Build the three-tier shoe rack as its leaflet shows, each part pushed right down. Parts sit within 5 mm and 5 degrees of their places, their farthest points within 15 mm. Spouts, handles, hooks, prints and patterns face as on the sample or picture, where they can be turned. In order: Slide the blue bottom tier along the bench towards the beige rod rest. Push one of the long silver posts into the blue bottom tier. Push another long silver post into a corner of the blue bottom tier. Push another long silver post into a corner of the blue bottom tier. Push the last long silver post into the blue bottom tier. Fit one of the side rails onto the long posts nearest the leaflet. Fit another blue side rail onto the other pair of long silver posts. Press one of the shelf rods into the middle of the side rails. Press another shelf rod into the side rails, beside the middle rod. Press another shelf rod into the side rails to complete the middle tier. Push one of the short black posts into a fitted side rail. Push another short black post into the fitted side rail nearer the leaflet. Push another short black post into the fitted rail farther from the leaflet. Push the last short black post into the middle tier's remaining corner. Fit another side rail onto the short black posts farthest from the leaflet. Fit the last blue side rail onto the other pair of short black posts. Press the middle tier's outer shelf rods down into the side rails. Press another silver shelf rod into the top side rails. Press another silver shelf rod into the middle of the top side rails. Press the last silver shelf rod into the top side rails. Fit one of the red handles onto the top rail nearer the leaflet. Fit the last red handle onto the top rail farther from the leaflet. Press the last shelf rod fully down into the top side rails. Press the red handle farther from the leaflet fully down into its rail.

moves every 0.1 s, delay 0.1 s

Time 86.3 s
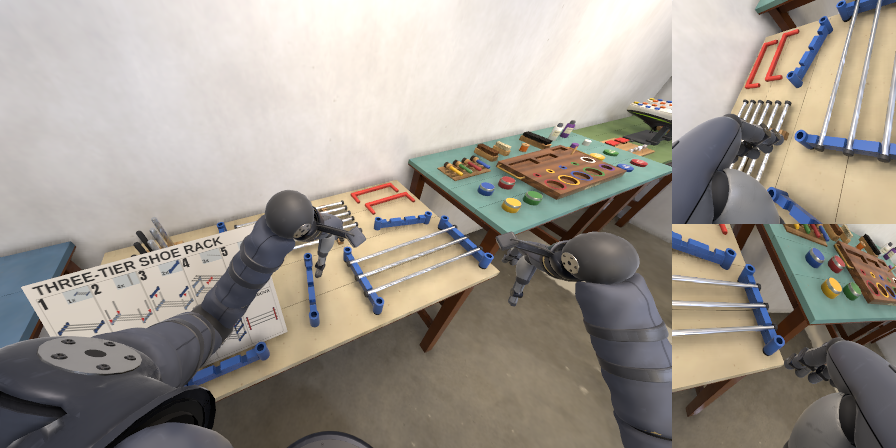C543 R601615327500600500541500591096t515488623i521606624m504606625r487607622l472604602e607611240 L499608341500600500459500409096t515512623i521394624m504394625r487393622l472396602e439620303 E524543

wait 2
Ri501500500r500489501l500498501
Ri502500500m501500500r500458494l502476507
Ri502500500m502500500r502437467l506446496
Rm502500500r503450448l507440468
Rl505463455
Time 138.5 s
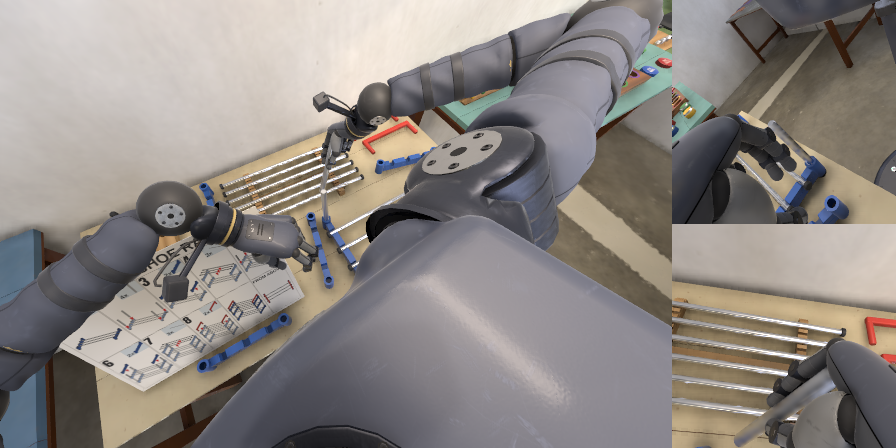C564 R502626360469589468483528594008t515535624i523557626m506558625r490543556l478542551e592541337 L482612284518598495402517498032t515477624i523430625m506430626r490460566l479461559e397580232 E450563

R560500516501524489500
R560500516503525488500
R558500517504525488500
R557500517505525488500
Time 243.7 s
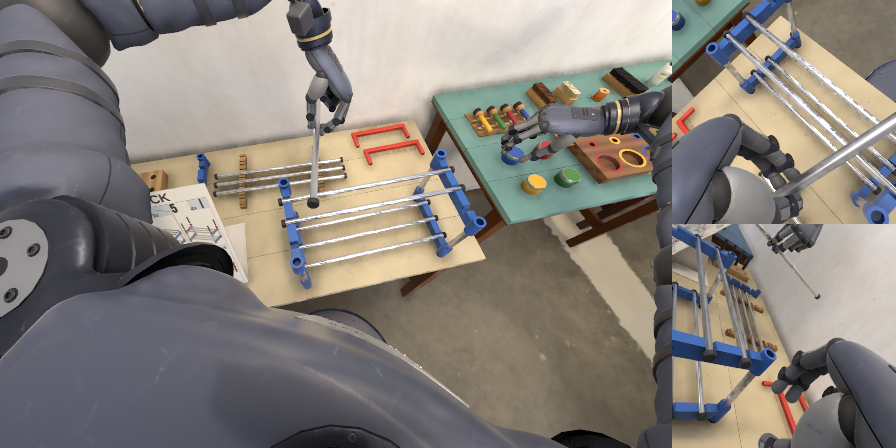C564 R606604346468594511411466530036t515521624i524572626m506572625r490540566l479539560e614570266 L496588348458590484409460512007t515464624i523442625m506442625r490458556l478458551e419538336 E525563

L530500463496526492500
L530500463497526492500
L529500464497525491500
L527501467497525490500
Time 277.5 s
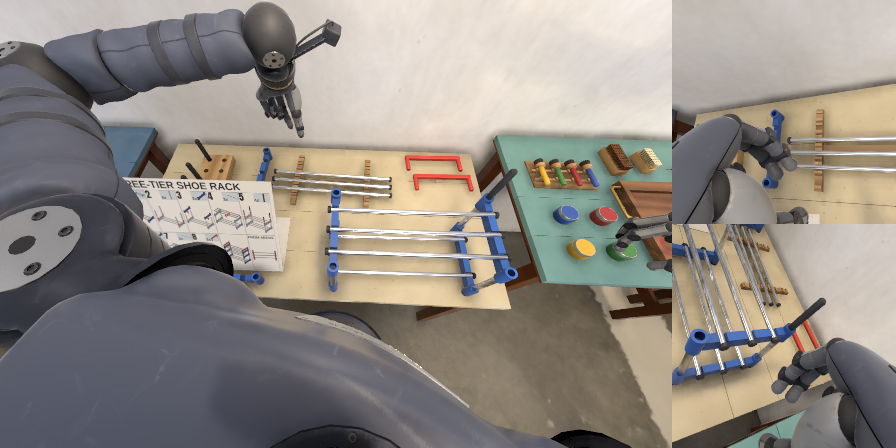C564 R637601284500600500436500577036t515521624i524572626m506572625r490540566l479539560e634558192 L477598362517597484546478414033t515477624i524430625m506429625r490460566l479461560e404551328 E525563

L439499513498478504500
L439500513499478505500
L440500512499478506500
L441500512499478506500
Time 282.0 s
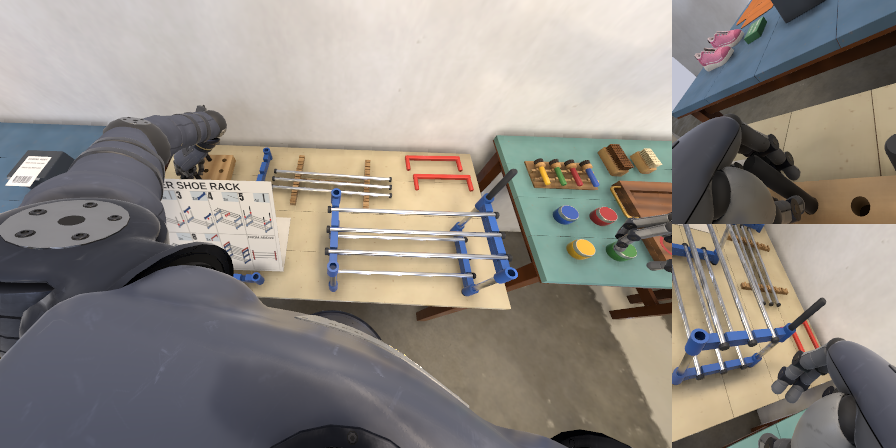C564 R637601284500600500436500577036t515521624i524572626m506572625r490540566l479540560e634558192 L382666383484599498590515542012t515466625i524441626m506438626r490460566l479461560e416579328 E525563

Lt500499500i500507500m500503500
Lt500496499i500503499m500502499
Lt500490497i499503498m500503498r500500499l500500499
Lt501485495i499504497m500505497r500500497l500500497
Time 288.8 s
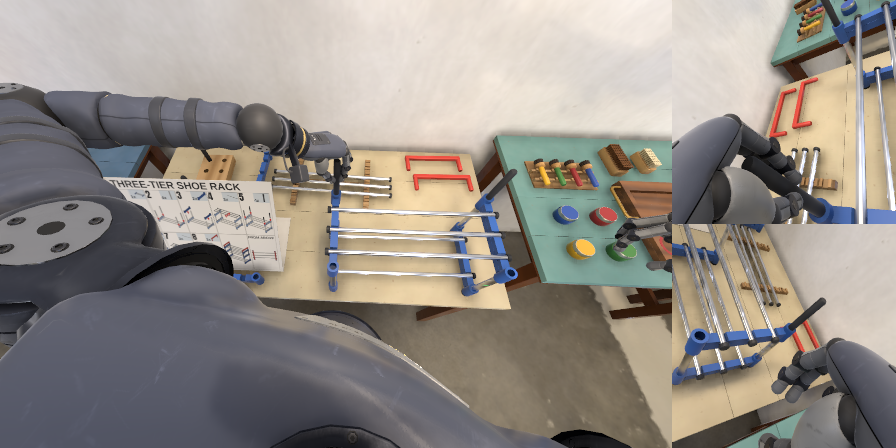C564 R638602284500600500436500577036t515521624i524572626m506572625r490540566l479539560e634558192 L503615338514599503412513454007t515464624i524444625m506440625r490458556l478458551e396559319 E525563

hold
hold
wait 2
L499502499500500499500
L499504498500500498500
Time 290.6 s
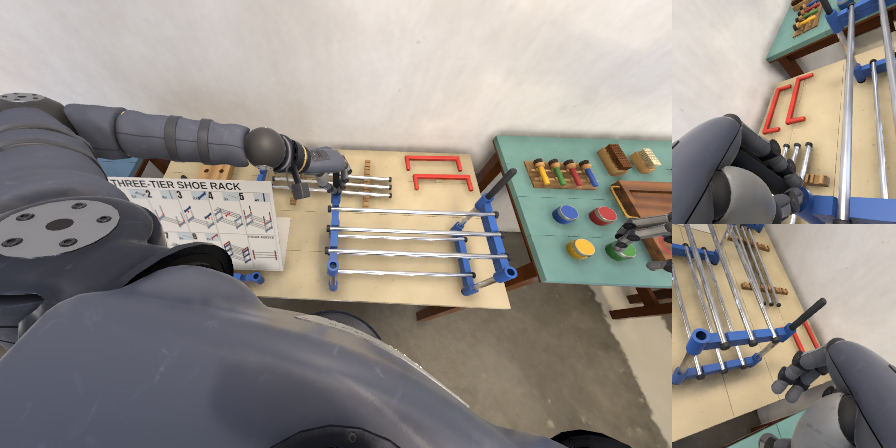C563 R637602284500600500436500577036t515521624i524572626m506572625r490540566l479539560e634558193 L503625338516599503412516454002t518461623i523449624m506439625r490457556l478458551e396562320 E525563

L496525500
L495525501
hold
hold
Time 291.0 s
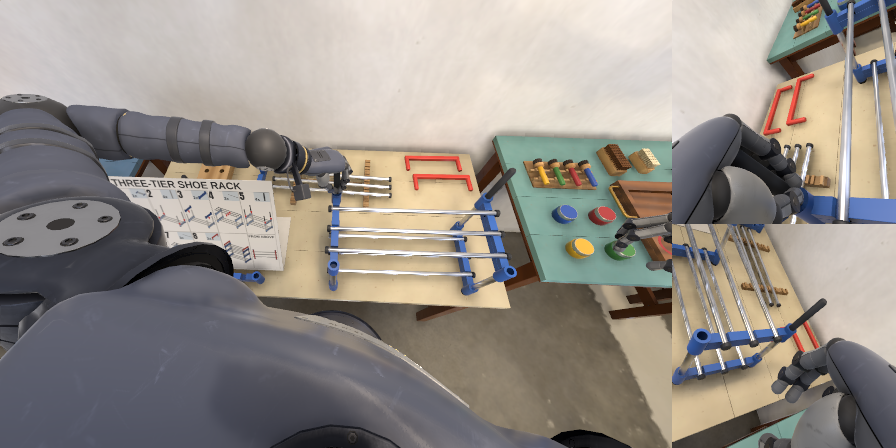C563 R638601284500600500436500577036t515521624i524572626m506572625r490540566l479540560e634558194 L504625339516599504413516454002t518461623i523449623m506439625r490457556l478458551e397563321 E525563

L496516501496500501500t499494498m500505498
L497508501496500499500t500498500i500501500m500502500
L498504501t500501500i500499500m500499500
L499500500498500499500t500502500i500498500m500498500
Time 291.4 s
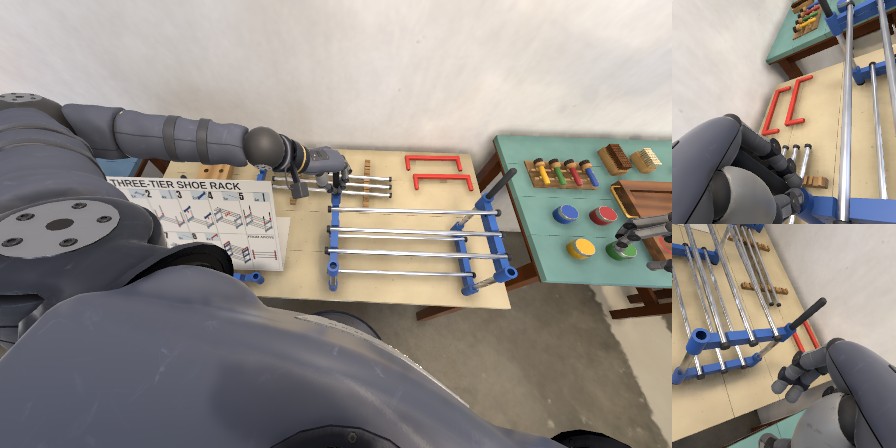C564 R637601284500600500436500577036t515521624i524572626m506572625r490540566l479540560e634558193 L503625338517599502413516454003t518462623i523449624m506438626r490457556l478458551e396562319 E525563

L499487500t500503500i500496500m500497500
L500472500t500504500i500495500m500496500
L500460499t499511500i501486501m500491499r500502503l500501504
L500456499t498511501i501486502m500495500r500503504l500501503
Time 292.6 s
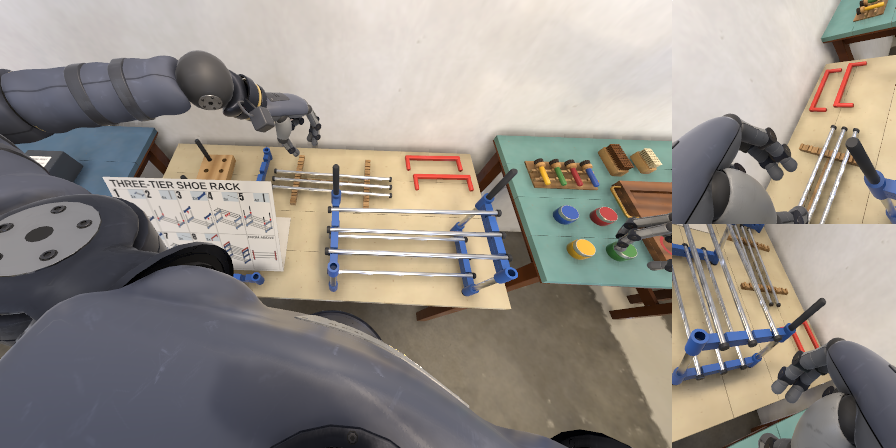C564 R638601284500600500436500577036t515521624i524572626m506572625r490540566l479540560e634558192 L483599350514599500429511430032t515477624i524430626m506430626r490460565l478460558e384549306 E525563

L448501531497479503500
L449501531498479502500
L448500530499479502500
L448500530499478502500
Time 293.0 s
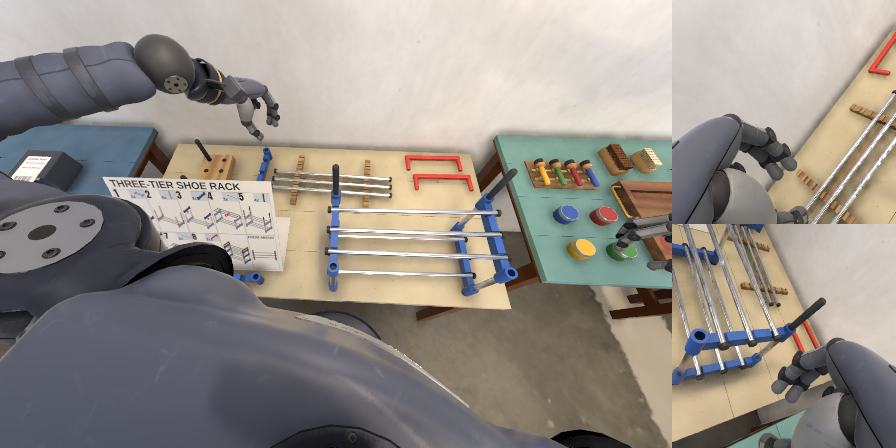C564 R637601284500600500436500577036t515521624i524572626m506572625r490540566l479540560e634558192 L460599363511599500455505411032t515477624i524430626m506430626r490460566l479460559e378545295 E525563

L448500530499478502500e496500491
L449500530499479501500
L449500530499479501500
L448500530500478502500
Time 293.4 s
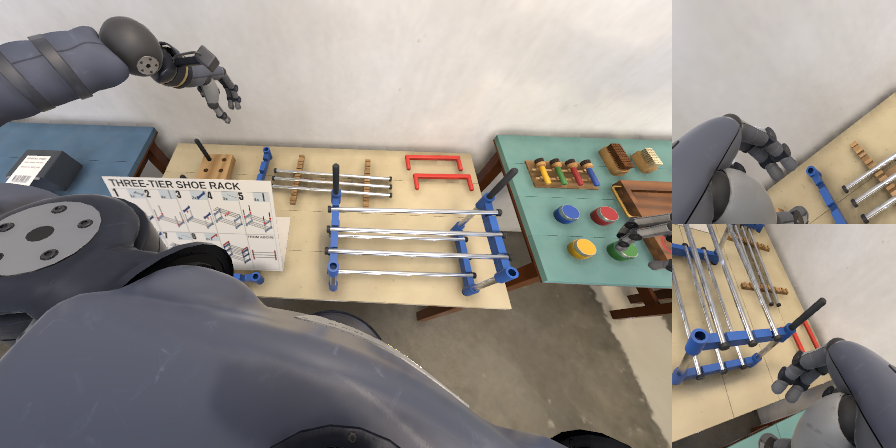C564 R637601284500600500436500577036t515521624i524572626m506572625r490540566l479540560e634558192 L437598377509600502485503401032t515477624i524430626m506430626r490460566l479460559e376544291 E525563

L449501530501477502500
L450503529501477502500
L454508527501476503500
L458515525501475503500
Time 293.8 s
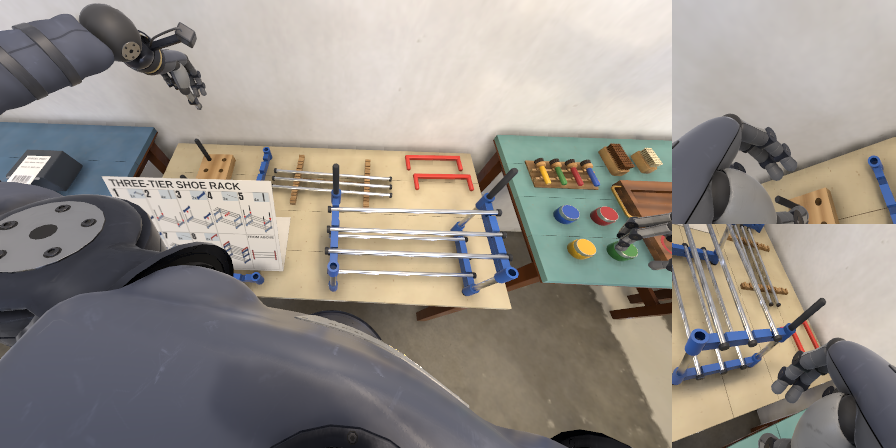C564 R638601284500600500436500577036t515521624i524572626m506572625r490540566l479539560e634558192 L415599390506600505520503402032t515477624i524430626m506430626r490460566l479460559e377544292 E525563

L460525524502477502500
L462534523503479503500
L467543521503480503500
L472549518503480503500e515513527
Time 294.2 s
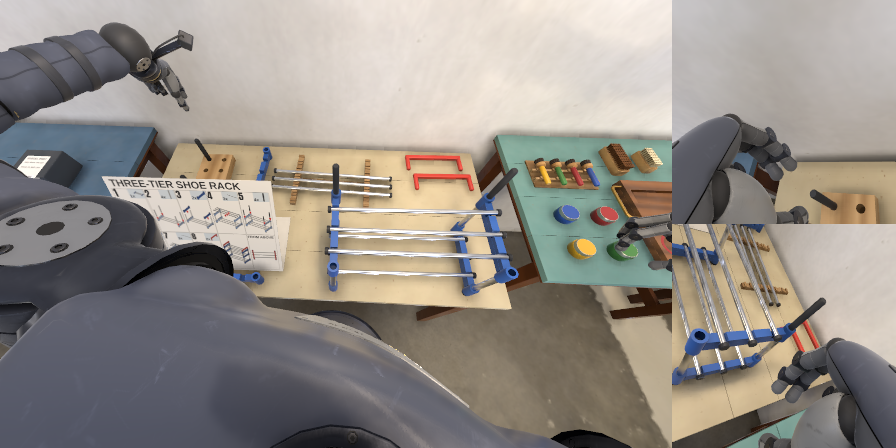C564 R638601284500600500436500577036t515521624i524572626m506572625r490540566l479539560e634558192 L397611400500600508552507415032t515477624i524430626m506430626r490460566l479460559e380547300 E525563

L476553515503479503500e519515529
L479553514504479504500e523520530
L483548511503482504500e524523528
L488540508503486503500
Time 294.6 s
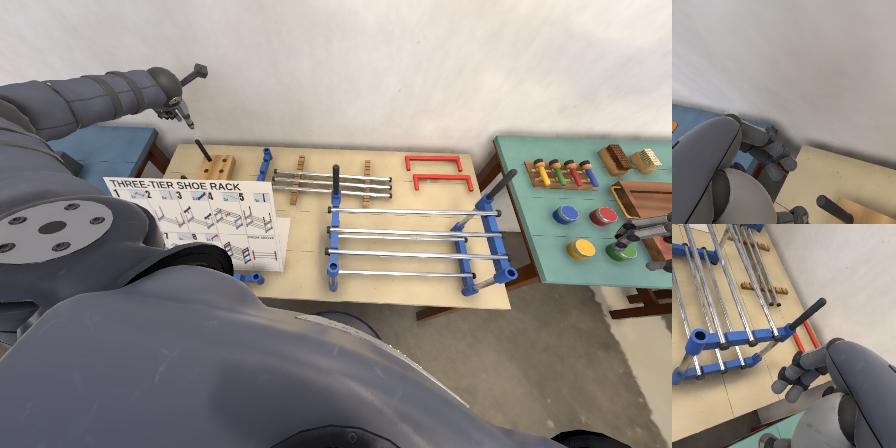C564 R637602284500600500436500577036t515521624i524572626m506572625r490540566l479539560e634558192 L385636407492599512577513437032t515477624i524430626m506430626r490460566l479460559e391557314 E525563

L493532505502492502500
L497526502501497501500
L499515500
hold
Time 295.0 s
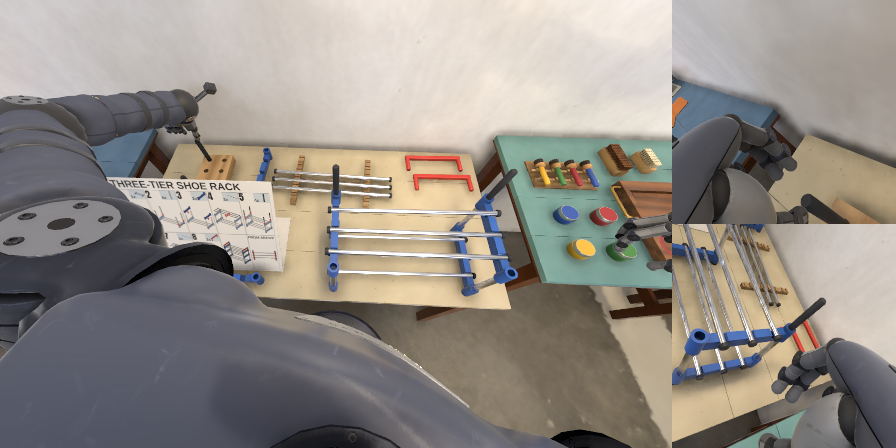C564 R638601284500600500436500577036t515521624i524572626m506572625r490540566l479540560e634558192 L383647409490599513581516443032t515477624i524430626m506430626r490460566l479460559e396563318 E525563

L500500500
hold
L501502500t500497500i500503500m500503500
L501514501t500496499i499503499m500503499
L501527501499500501500t500498500i500503500
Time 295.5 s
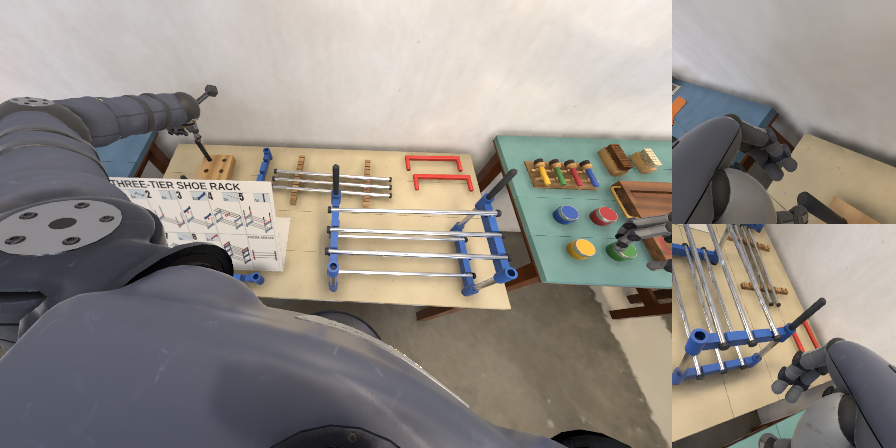C564 R638601284500600500436500577036t515521624i524572626m506572625r490540566l479540560e634558192 L383648409490599513581516443029t515475624i524431626m506431626r490460566l479460559e397564319 E525563

L501537501t500497500i500502500m500502500
L500541500500500500500t500500501i500500501m501500500
L500534499
L500523499
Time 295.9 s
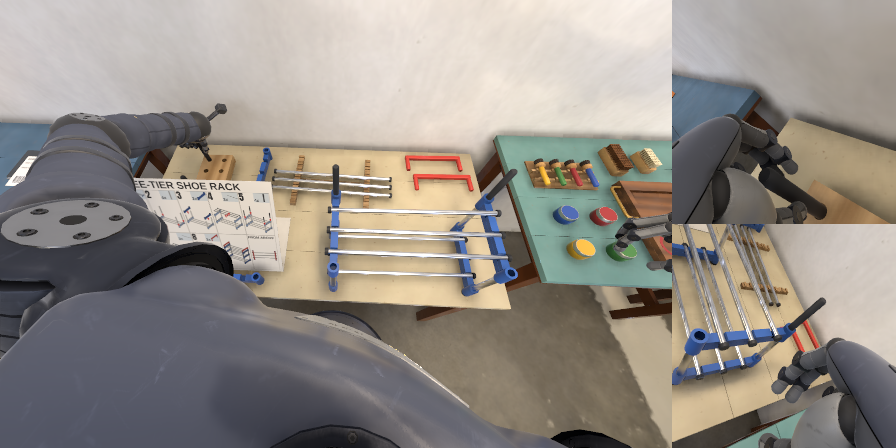C564 R637602284500600500436500577036t515521624i524572626m506572625r490540566l479540560e634558192 L383664409489599512581516443025t515473625i524433626m506433625r490460566l479460559e404573322 E525563

L500517500i500500499
L500514500
L500508500
hold
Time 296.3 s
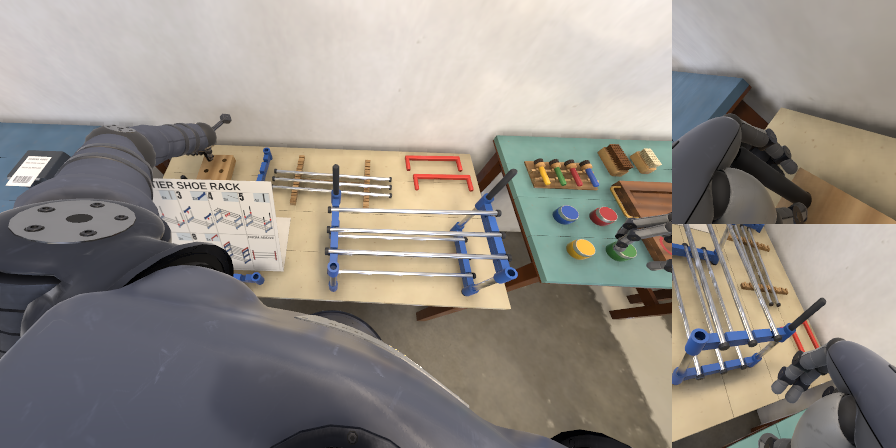C564 R637602284500600500436500577036t515521624i524572626m506572625r490540566l479539560e634558192 L383671409489599512581516443026t515474625i524433625m507432625r490460566l479460559e411580324 E525563

hold
hold
hold
Lt500494499i500503500m500504500
Li500504500
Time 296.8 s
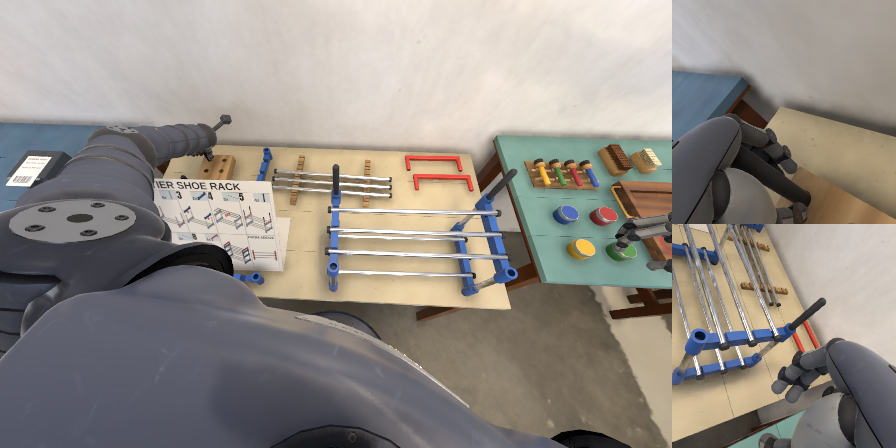C564 R638601284500600500436500577036t515521624i524572626m506572625r490540566l479539560e634558192 L383671409489599512581516443026t515474625i524433625m507432625r490460566l479460559e411580324 E525563

Lt500494499m500504500
Lt500497500i500504500m500504500
L500500500t500497500i500504500m500504500
Li500504500m500504500
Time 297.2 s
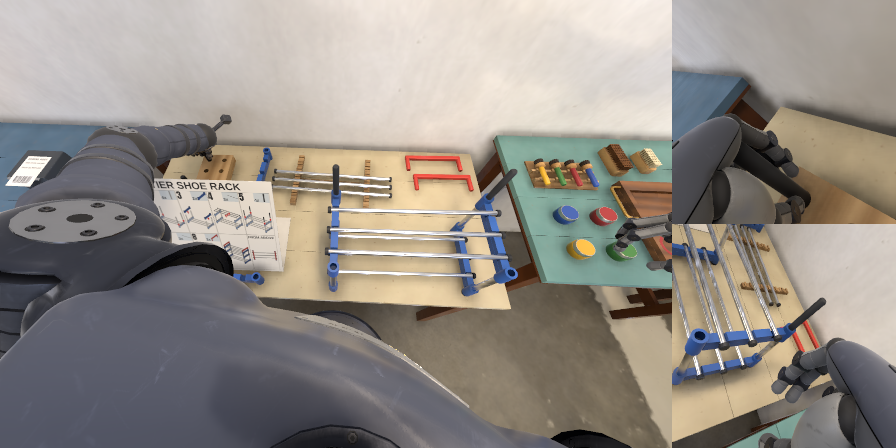C564 R638601284500600500436500577036t515521624i524572626m506572625r490540566l479540560e634558192 L383671409489599512581516443015t515467624i524437625m507437625r490460566l479460559e411580324 E525563

Lt500502500i500504500m500505500
Li500504500m499500500
Li500504500
Li500505500m500498500
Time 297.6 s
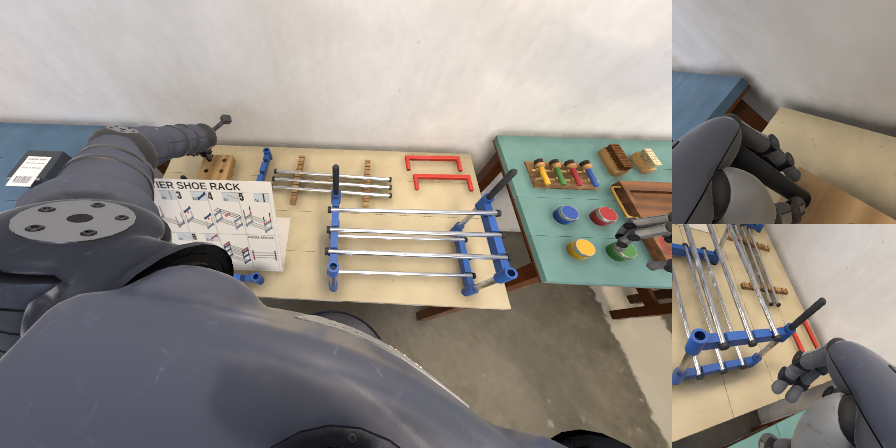C564 R637602284500600500436500577036t515521624i524572626m506572625r490540566l479540560e634558192 L383671409489599512581516443012t515469624i524442625m507442625r490460566l479460559e411580324 E525563

Li500505500
Lt500496499i499501499m500502499
Lt500492498i499501499m500503499r500500498l500500498
Lt501493498i499500499r500500497
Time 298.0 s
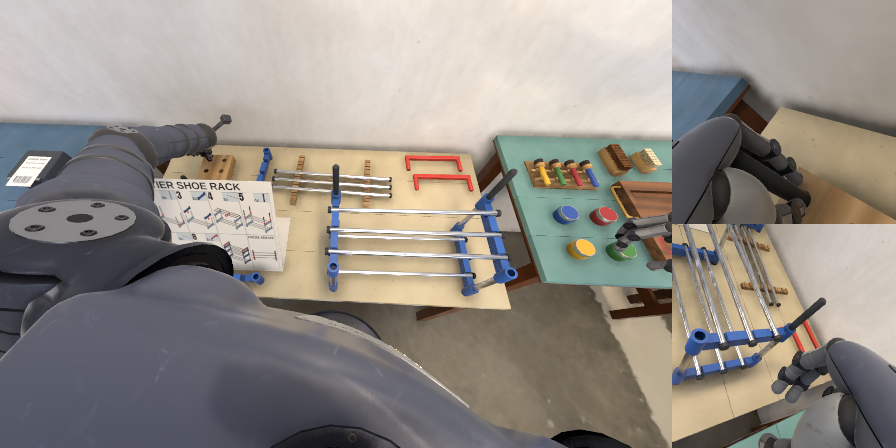C564 R637602284500600500436500577036t515521624i524572626m506572625r490540566l479539560e634558192 L383671409489599512581516443012t515469624i524445626m506440625r490460566l479460559e411580324 E525563

Lt501495499i500502499l500500497
Lt501495499i499504499m500503499r500500497
Lt501494499r500500497l500500498
Lr500500497l500499498
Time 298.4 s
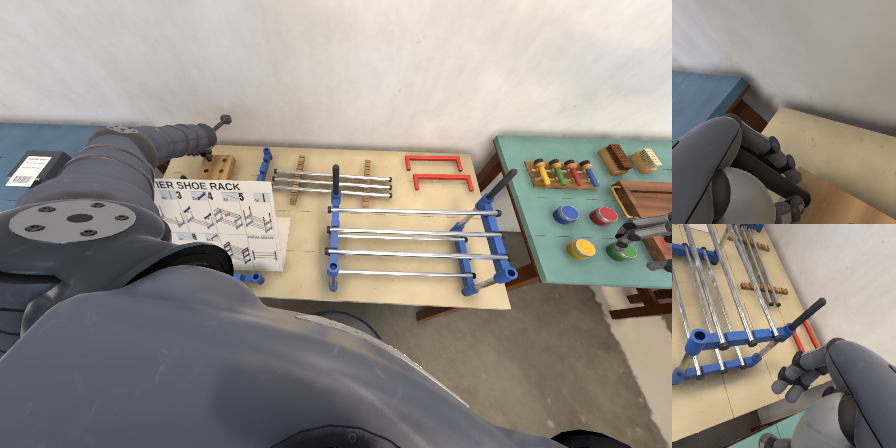C564 R638602284500600500436500577036t515521624i524572626m506572625r490540566l479539560e634558192 L383671409489599512581516443010t515467624i524444625m507442625r490460562l479460556e411580324 E525563

Lt501493498i499504498m500503499r500500497l501499498
L500498500i499505498l500499498
L500486500e490485500
L500472500r500499498l500499498
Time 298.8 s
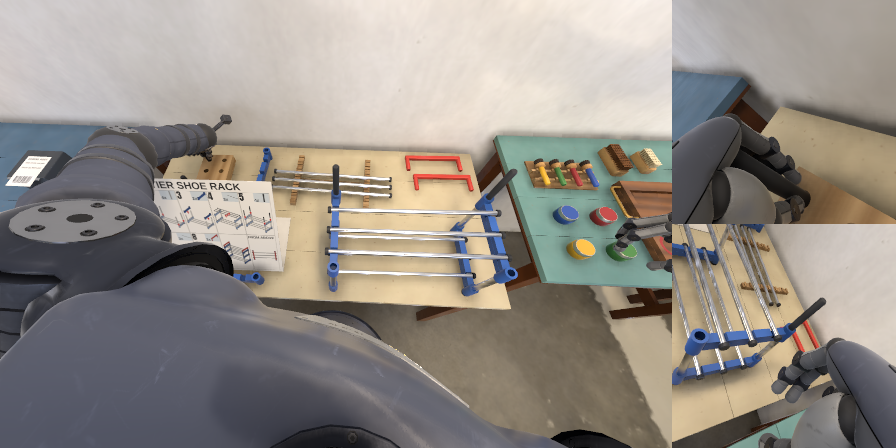C564 R638602284500600500436500577036t515521624i524572626m506572625r490540566l479540560e634558192 L383671409489599512581516443009t515467624i523444625m507442625r490460559l479459553e410580324 E525563

L502464498499501499500t501492498m499504499
L507462495498504499500
L514456492497508498500t501491498r499499499
L520449490495511496500t501490497i499506498m500504498
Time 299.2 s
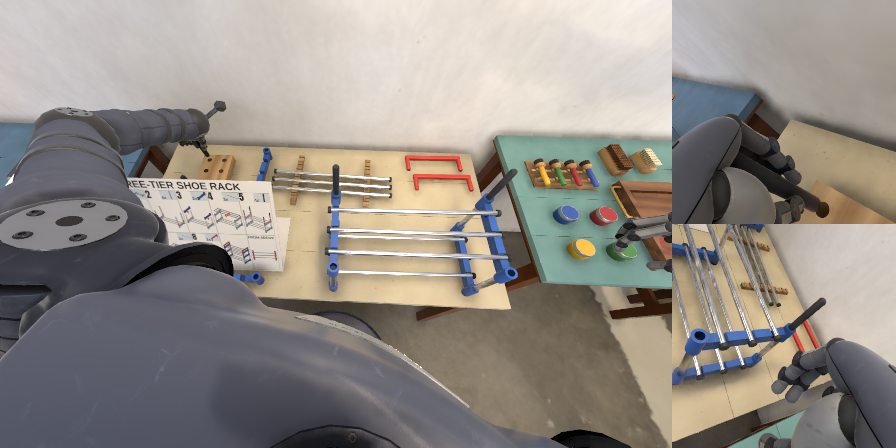C564 R638601284500600500436500577036t515521624i524572626m506572625r490540566l479539560e634558192 L386655408490599511578514439009t515467624i523444625m506442625r490459557l479458552e397565319 E525563

L523444488494513495500t501489497r499499499l500500499
L524443487494513496500r500499499
L525444487495514496500
L525444487495514496500
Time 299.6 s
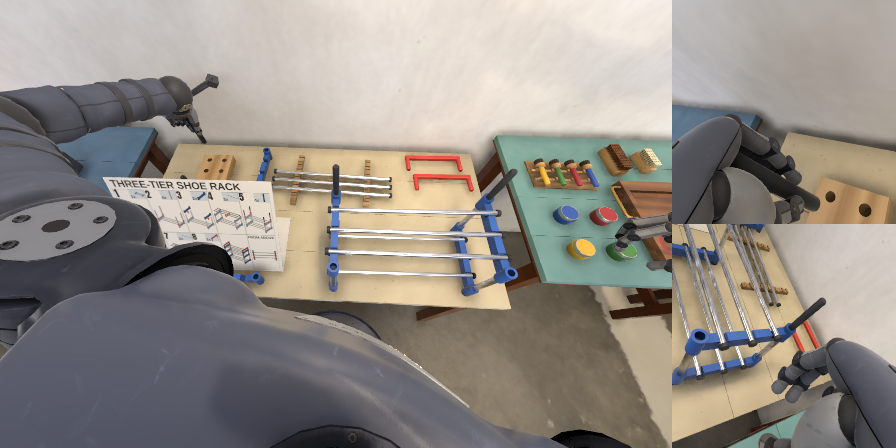C564 R638601284500600500436500577036t515521624i524572626m506572625r490540566l479540560e634558192 L396631402497600505566505425008t515467624i523444625m506442625r490458556l478458551e386553309 E525563

L524444487495514496500
L525444487495514496500
L527445487496514496500
L529446486496514496500
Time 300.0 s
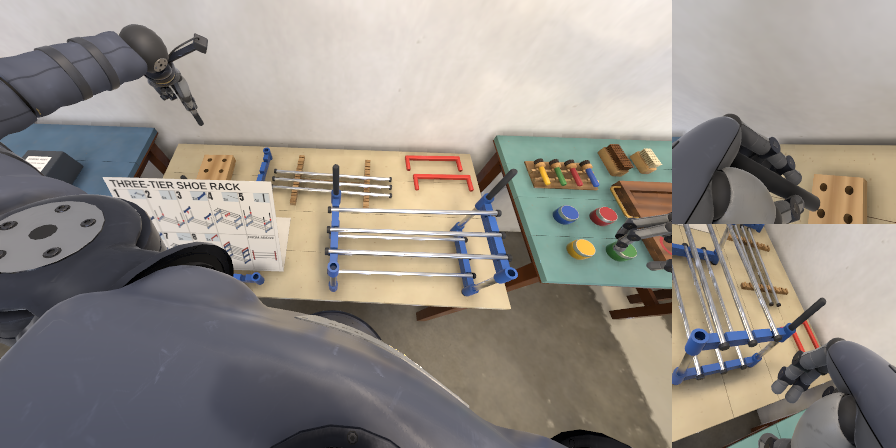C564 R638601284500600500436500577036t515521624i524572626m506572625r490540566l479540560e634558192 L405610397502600499552498414008t515467624i523444625m506442625r490458556l478458551e382549303 E525563

L534452482496514497500
L541459478496514497500
L547469475496517496500
L551478473497519496500
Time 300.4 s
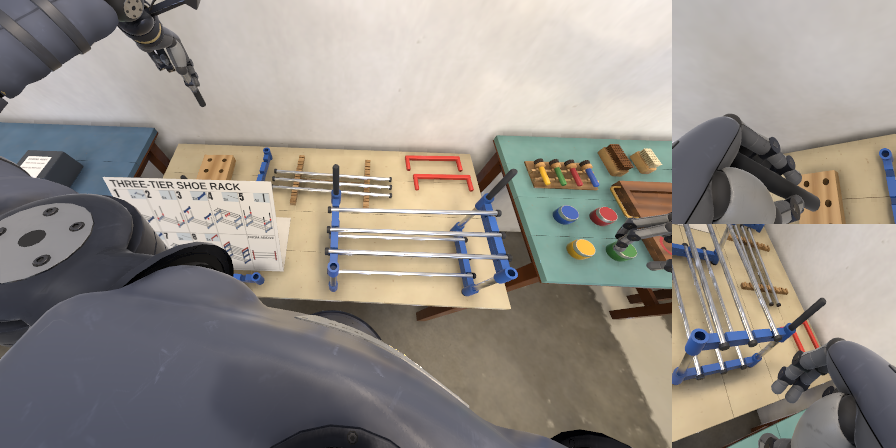C564 R638601284500600500436500577036t515521624i524572626m506572625r490540566l479540560e634558192 L422587387506600492529491405008t515467624i523444625m506442625r490458556l478458551e381546301 E525563

L554488472497518496500
L556495471497517496500
L556499470498516497500
L555501470498515497500
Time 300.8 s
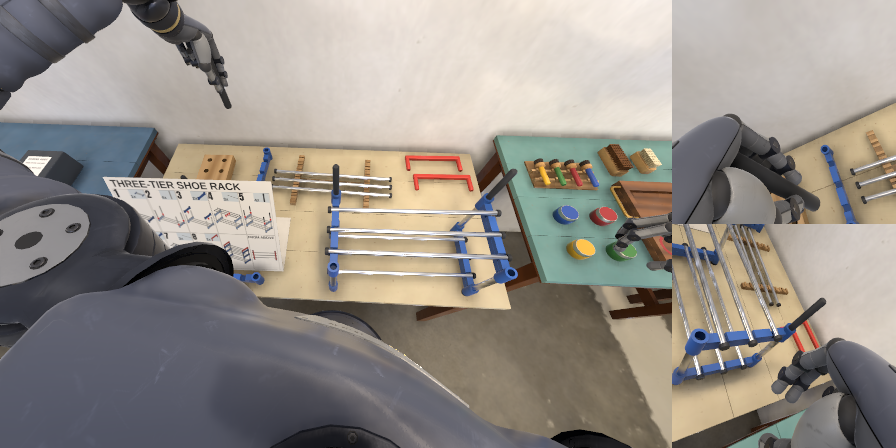C564 R638601284500600500436500577036t515521624i524572626m506572625r490540566l479539560e634558192 L446582374508599487503487401008t515467624i523444625m506442625r490458556l478458551e383547304 E525563

Re501500500 L555501470499515497500e511499517
L555500470499516497500
L555499470499516497500
L555501469499515497500
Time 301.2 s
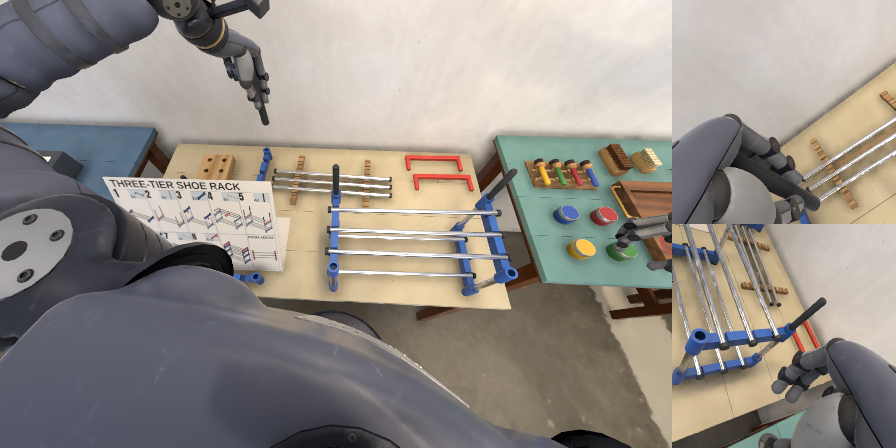C564 R638601284500600500436500577036t515521624i524572626m506572625r490540566l479539560e634558192 L467582362508598484482486403008t515467624i523444625m506442625r490458556l478458551e387546310 E525563

L555500470500515497500t500491497i499505498r500499500
L555500470501515497500t500492498i499504499
L555500469501515497500t500493498
L555500469501515497500m500503499
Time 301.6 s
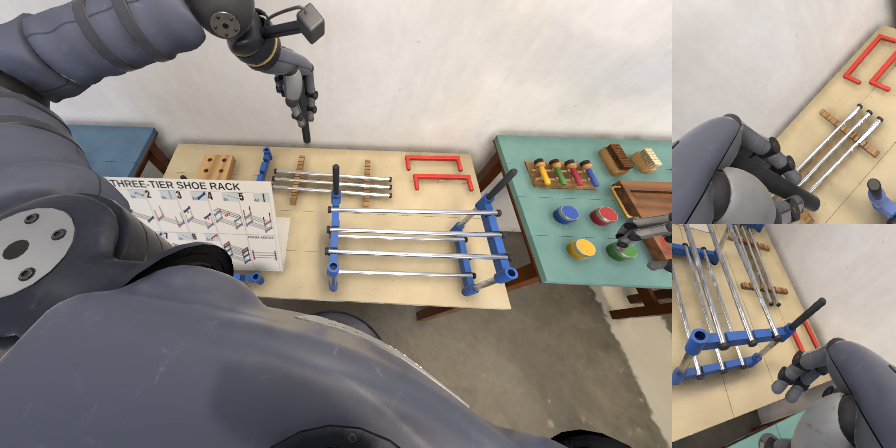C564 R638601284500600500436500577036t515521624i524572626m506572625r490540566l479539560e634558192 L491582348508598483460487409009t515467624i523444625m506442625r490457556l478458551e398548322 E525563

L555500469501515497500e543499530
L555500470501516497500e547499527
L554499470502516497500
L555499469502515497500
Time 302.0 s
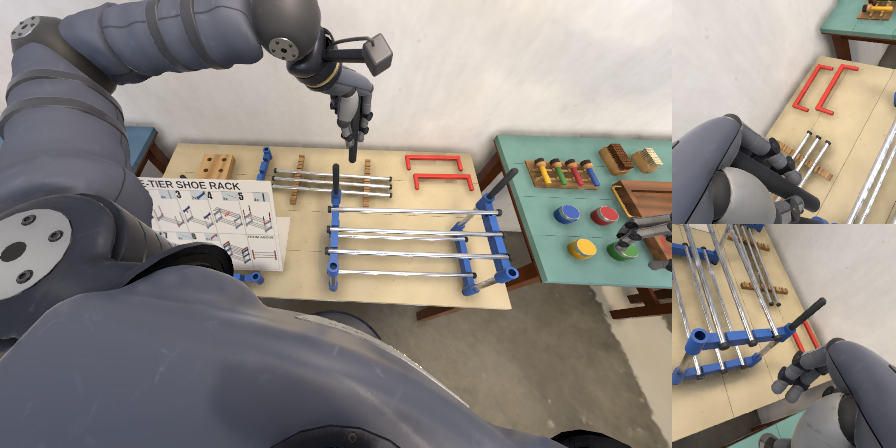C564 R637601284500600500436500577036t515521624i524572626m506572625r490540566l479540560e634558192 L518582333507598483437491423009t515467624i523444626m506442625r490457556l478458551e423548338 E525563

L555500469502515497500
L554500469502515497500
L554500469503515496500t501492498m500504498e555501508
L554500469503515496500t501491498i499505498m500505498e557499503
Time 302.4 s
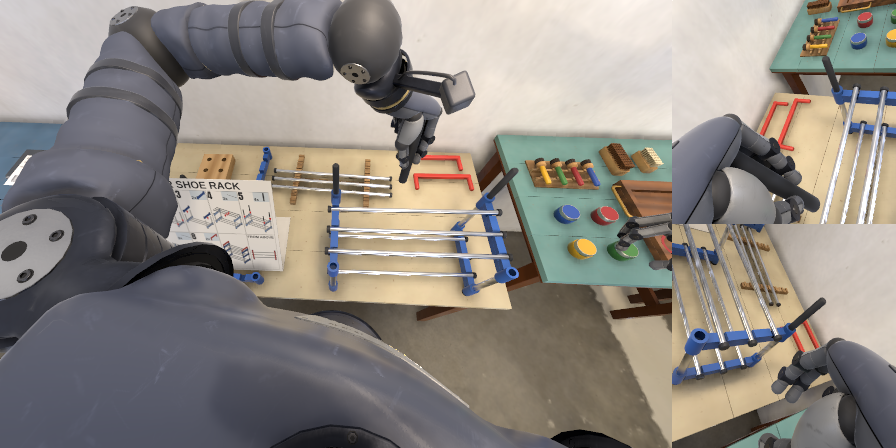C564 R637601284500600500436500577036t515521624i524572626m506572625r490540566l479540560e634558192 L538582321507598484422495437009t515467624i523444626m506442625r490457556l478458551e442549343 E525563

L554499469503515496500t501490497m499505497e556498499
L554500469504515496500t501489497
L554500469504516496500
L554501470504516496500m500504498
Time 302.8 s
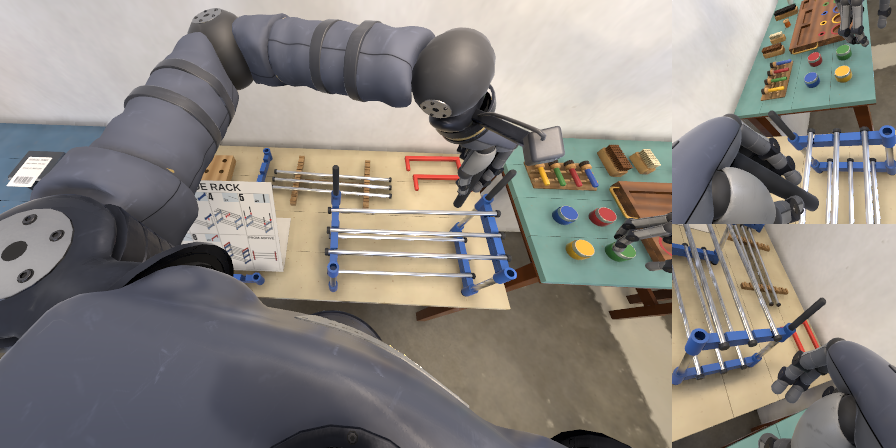C564 R637602284500600500436500577036t515521624i524572626m506572625r490540566l479539560e634558192 L562583307508599487410502457008t515467624i523445625m506443624r490457556l478458551e466550343 E525563

L552501471504517496500
L549505472505518495500
L545518475505516495500e537508483
L540532478504513496500e532510483
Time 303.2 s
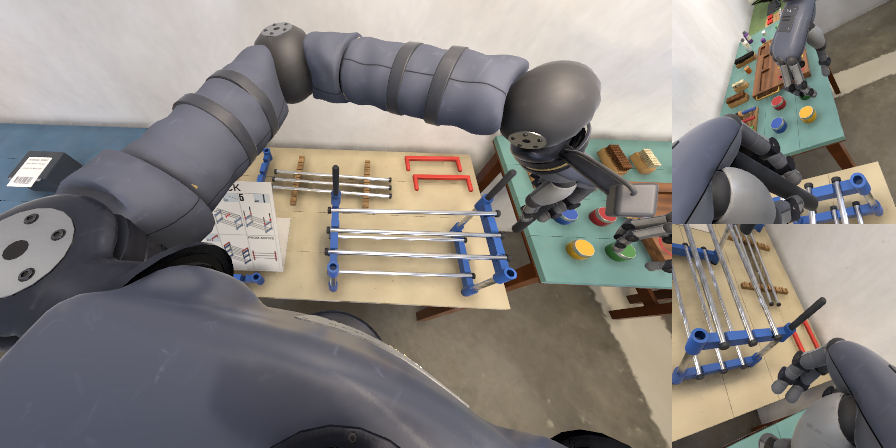C564 R637602284500600500436500577036t515521624i524572626m506572625r490540566l479539560e634558192 L588585292511599491402510485008t515467624i523444625m506443624r490457556l478458551e492552334 E525563

L530540484504512496500e521515487
L521543489504512495500e512522490
L511538495502507497500e504523494
L504530499e501518496
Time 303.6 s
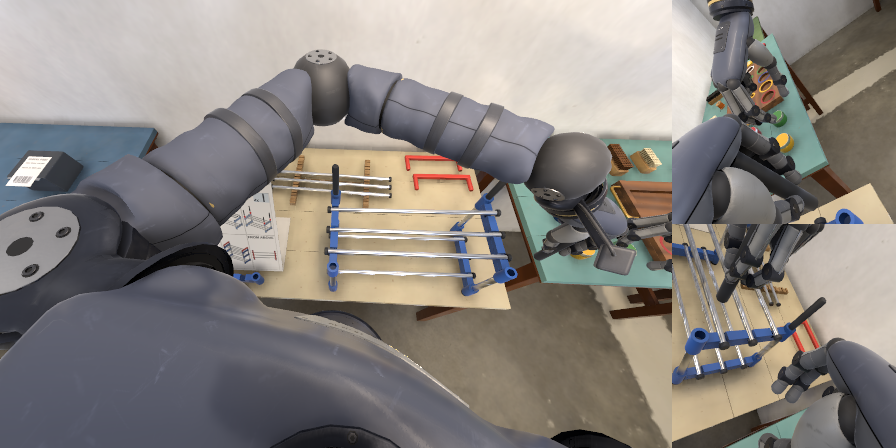C564 R637602284500600500436500577036t515521624i524572626m506572625r490540566l479539560e634558192 L600602285515599495401515503008t515467624i523444625m506443624r490457556l478458551e499559329 E525563

L500517501500500499500t501492498m500504499
Lt500493498i500504498m500503499
L499501501i500504499
hold
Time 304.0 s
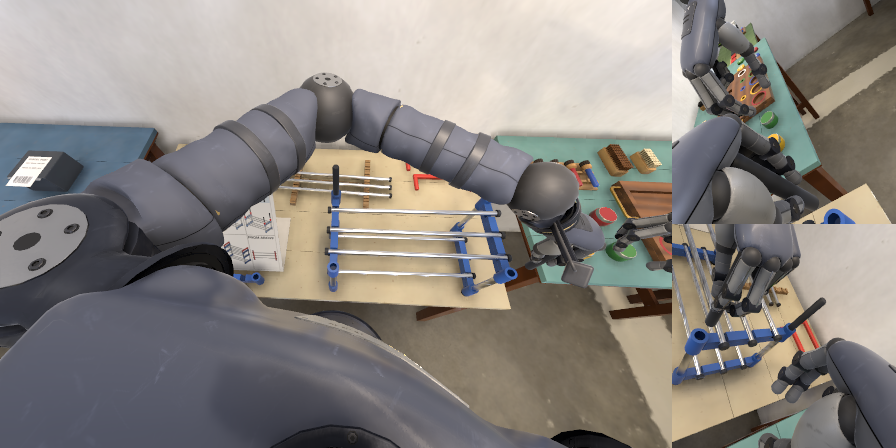C564 R637602284500600500436500577036t515521624i524572626m506572625r490540566l479539560e634558192 L601608285516599495401516504009t515467624i523445625m506442625r490457556l478458551e499562329 E525563

L500502500500500501500i499503499l500500501
L500512500501500503500
L499522499501500504500e504514494
L499523498501500504500e502521493
